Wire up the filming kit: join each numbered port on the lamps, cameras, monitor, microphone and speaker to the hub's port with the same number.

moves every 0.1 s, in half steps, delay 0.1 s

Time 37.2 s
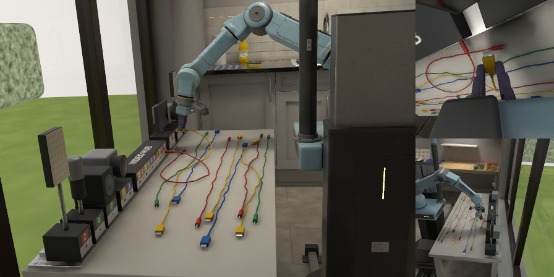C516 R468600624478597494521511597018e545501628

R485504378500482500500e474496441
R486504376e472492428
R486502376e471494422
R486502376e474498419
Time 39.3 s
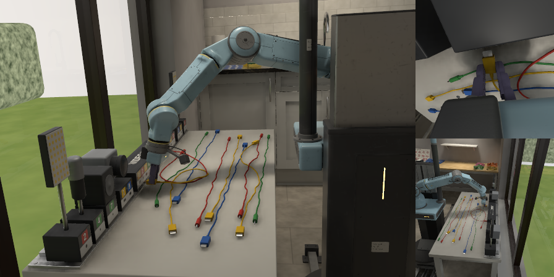C516 R453616541478597493514511598018e525521575

R498500501
R494500500
R491500502502498501500
R489502501
R487502503
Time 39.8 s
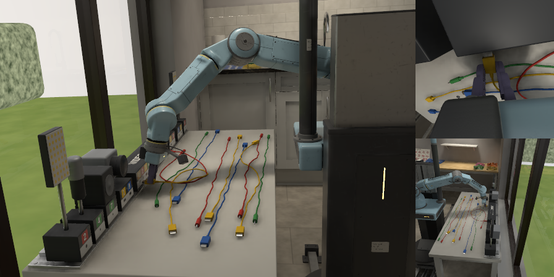C516 R451616541478597493513510599018e525522575

R485500502
R485500502
R485500502
R483500502
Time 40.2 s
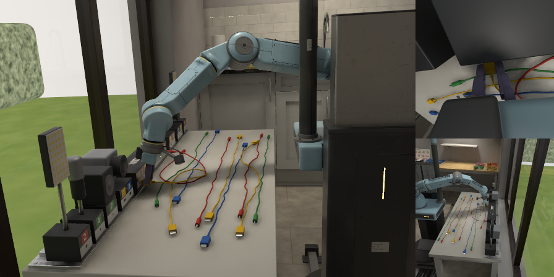C516 R449616541479597493513510599018e524525574

R482500504
R481500503
R482500504
R484500504499498504500
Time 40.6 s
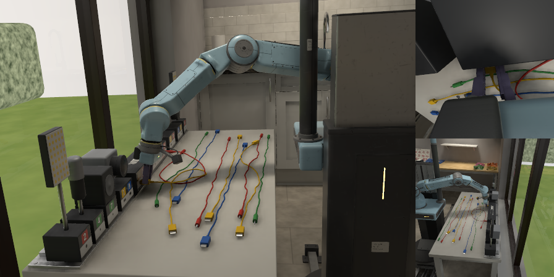C516 R448616541479598494513509599018e524527574

R491500502
R496500501
R502500501e500494508
hold
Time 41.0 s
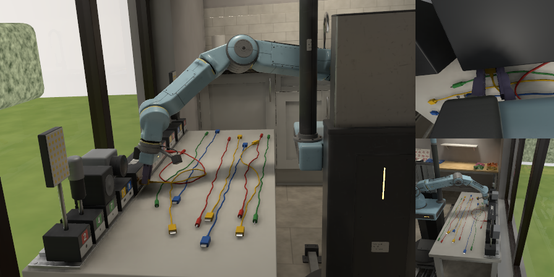C516 R448616541478597493512510599018e524527575

hold
hold
R502500501500500500510
R502500501500500500507
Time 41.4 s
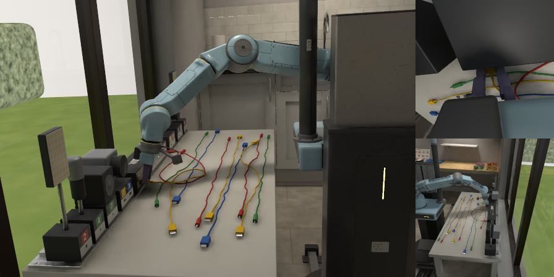C516 R448616541478597493512510599020e524527575

hold
hold
R502494501
R506482500
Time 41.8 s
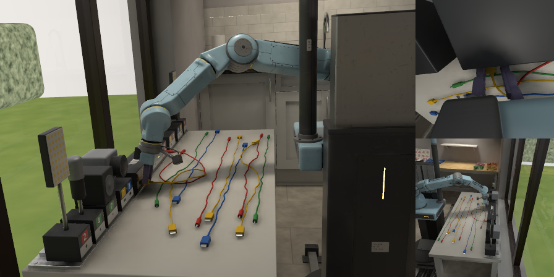C516 R448616541478597493512510599025e524526575

R512468501
R516460502500502500500
R517458513500506500500
R519466528500510500500
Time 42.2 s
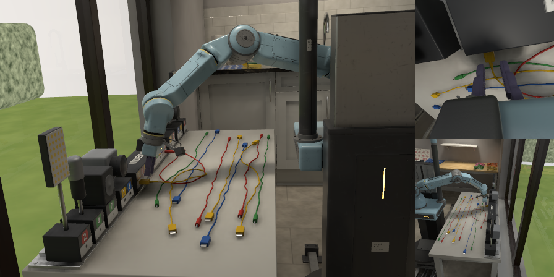C516 R452608542478597493514510598025e526517577

R521480553502516499493
R525494577502522499500
R527500598501528498500
R530502620501534498500
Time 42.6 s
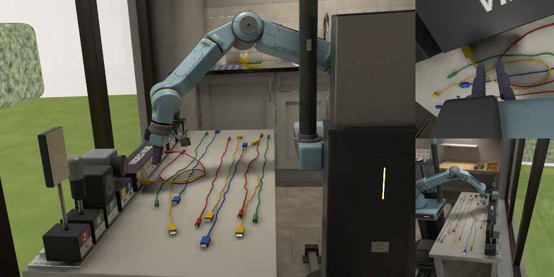C516 R457605558478597498530509595018e530508584

R528504628502536499500
R527504631502538499500
R525504631502538499500
R524502635502538499500e515486558
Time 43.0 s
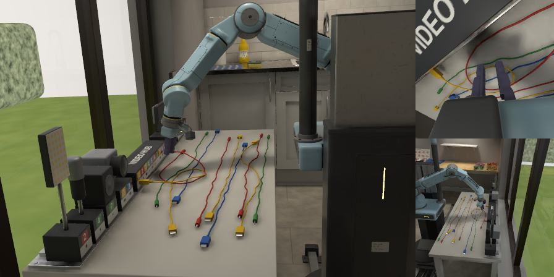C516 R464606591479598507559507580018e534502595

R525504631502538499500e515492560
R527504630502538499500e514496556
R528502634501538498500e515498554
R526502633501538498500e514504556
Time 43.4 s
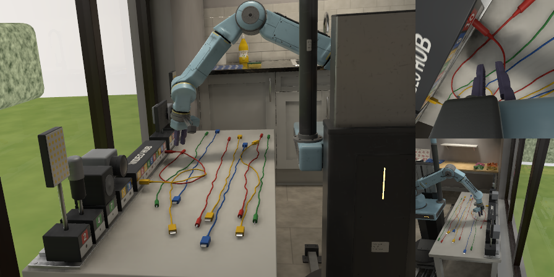C516 R469607616483598513578506563018e537500608

R527504631502538499500
R527504630502538499500
R529502632501538498500
R531504632501538496500
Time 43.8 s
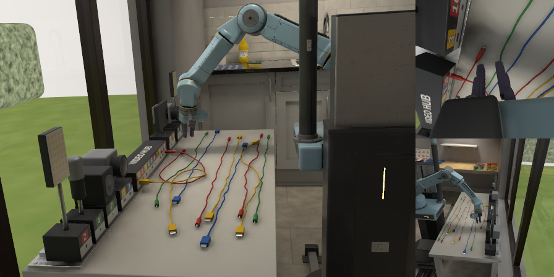C516 R476607649490598518594504534018e540503621

R529504630501538496500
R527502630501538498500
R531504631501538498500
R530504628501538498500
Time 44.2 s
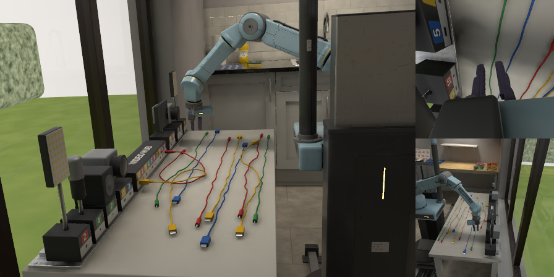C516 R482608674497598520600502509018e543510633

R528504619501534498500
R525502606501530498500
R522504589501526498500
R514510564500520500500
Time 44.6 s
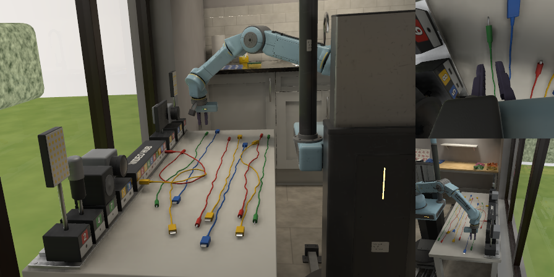C516 R488609697503598520599500486018e545522643

R508516539500512500500
R504518522
R500518508502502501500
R499516502
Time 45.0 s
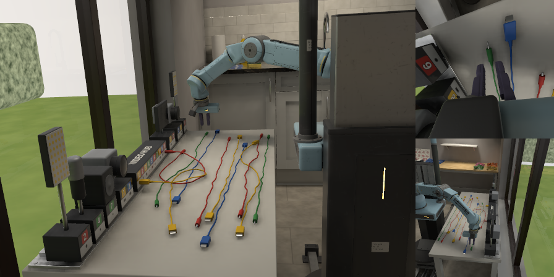C516 R489613703504598520598500480018e545529646

R498510499
hold
R500500500
hold
hold
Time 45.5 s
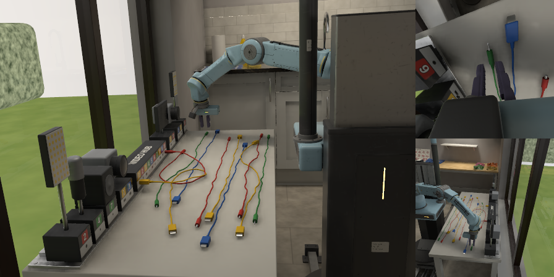C516 R489614703504598521598500480018e545530646

R502508499
R502518499
R502532499500498500500
R502538499
R502534499
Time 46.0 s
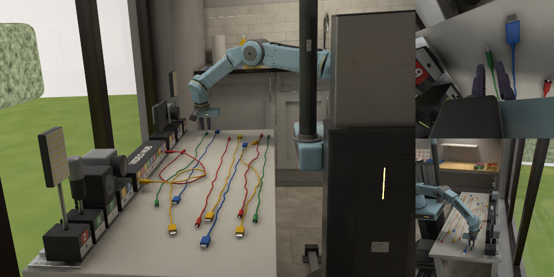C516 R489620702504598521598500481018e544533647

R502524501
R499510502
hold
R500502500
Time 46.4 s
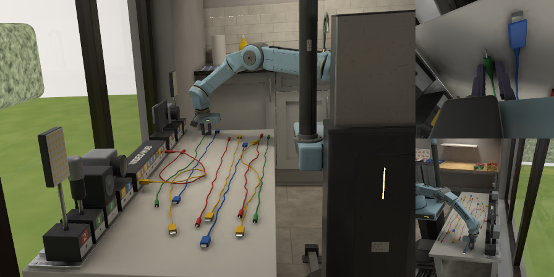C516 R490623703504598521598500481018e544535647

hold
R500502500500500500482
hold
hold
hold
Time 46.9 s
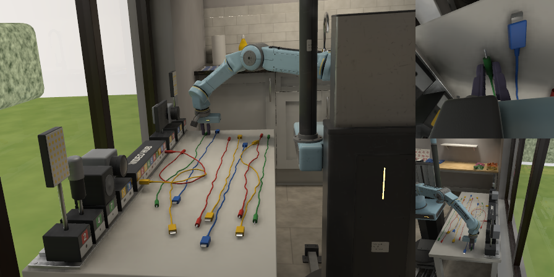C516 R490623703504598521598500481011e544535647

hold
hold
hold
hold
R500488500
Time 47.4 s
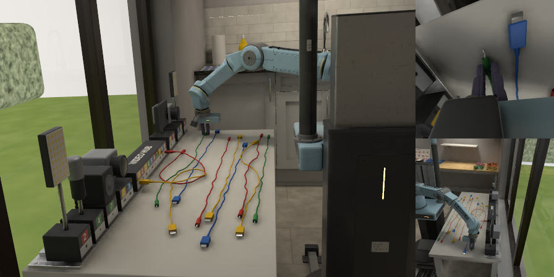C516 R490623703504598521598500481010e544535647

R500472500
R498446499500494500500
R498430499500486500500
R496422501500468500500e523442508
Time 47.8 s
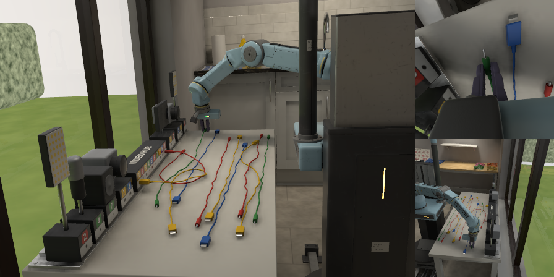C516 R489615702503598521599500484010e546527646

R494426500501450498500
R491442502501440498500
R489462495500434500500
R487482480500430500500
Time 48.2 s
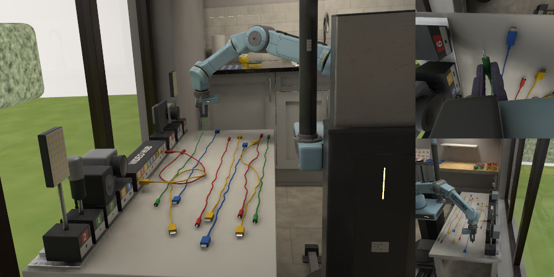C516 R488601702496598521597500523010e551517649

R484496458500430500500
R478502426500430500500
R476504398500430500500
R474504379500430500500
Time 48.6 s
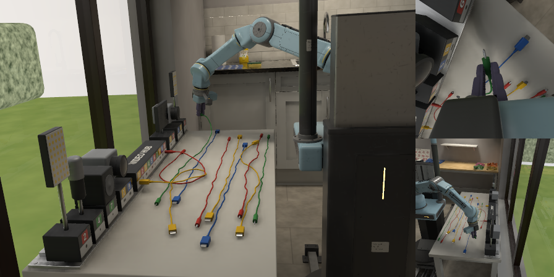C516 R483600687484598514567500574010e554510648

R474506375501432498500
R474504373500436500500
R473504370498442499500
R475504371498460499500
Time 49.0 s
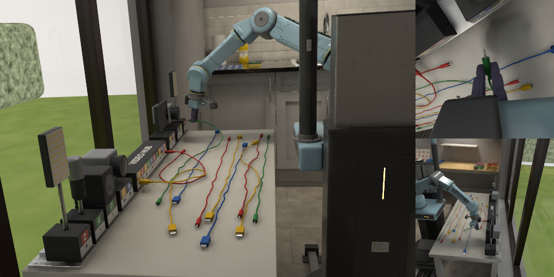C516 R477600659480598505524500597010e553504642

R476506373500478500500
R478504374
R479506370e466486433
R480510373
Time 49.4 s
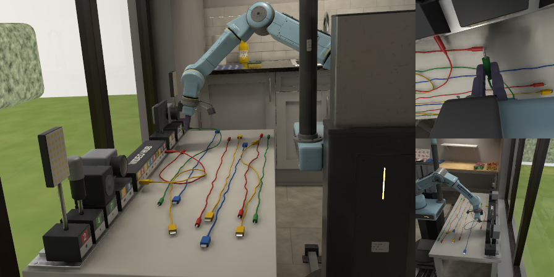C516 R472601634479598503514500599010e546500628

R479514376
R475524375
R472534381
R474538398500498500500
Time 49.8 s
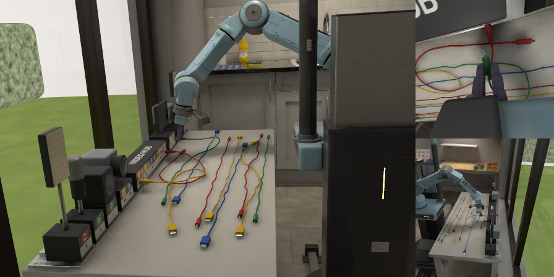C516 R466607604479598503514500599010e537502611

R476538419
R480536451
R485534477
R491524495
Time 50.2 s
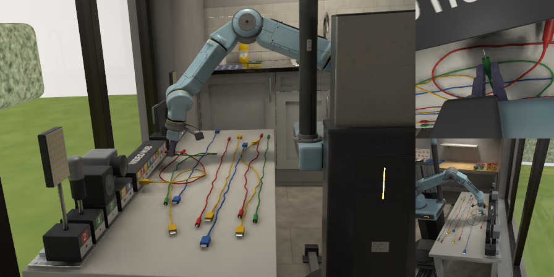C516 R462614592480598503513499599010e531509603

R494514498
hold
hold
hold
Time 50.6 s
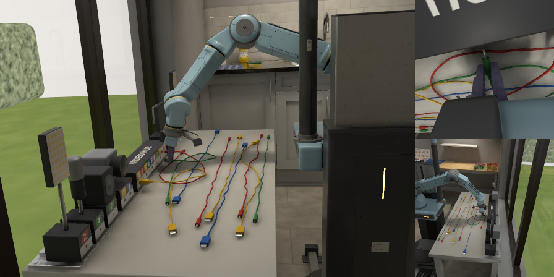C516 R461617592479598503513500599010e530511602

hold
hold
R498500501
R495502503
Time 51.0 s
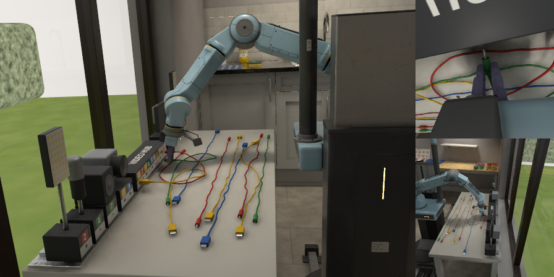C516 R461617592479598503513500599010e530511602

R493502502498502499500
R491500502
R489500503
R487500503
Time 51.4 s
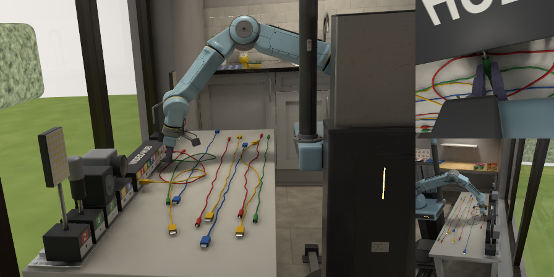C516 R460617592480598502514500599010e530513603

R485500502
R485500502
R484500504
R484500504
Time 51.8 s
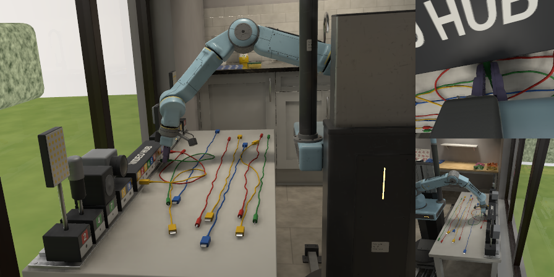C516 R457617592480598502514501599010e529515603

R484500504
R481502503
R481502503
hold
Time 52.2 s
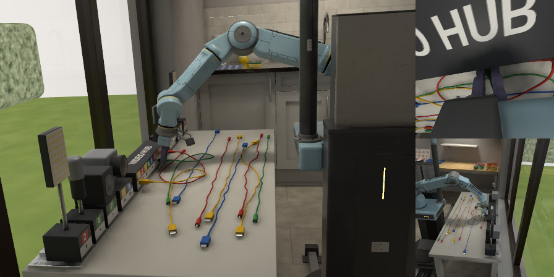C516 R455617593481598502514500599010e528517603

hold
R493500502
R498500501
R502500501
